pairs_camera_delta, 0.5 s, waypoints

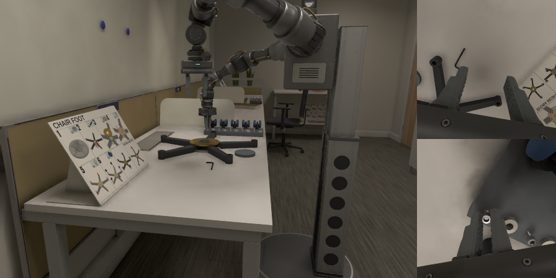R -6 -83 1931, 0 97 24, 83 -13 54, 12. L -44 -172 1119, 0 97 23, -97 5 -23, 50. Base. Camera 429, 0 -97 -24

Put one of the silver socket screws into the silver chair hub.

R: position x=-5 y=-30 z=-23 rotation rx=+0.0 ry=-7.8 rz=-1.6 grip=-12 | L: position x=+0 y=+0 z=+0 | base forward=+0 left=+0 turn_left=+0.0
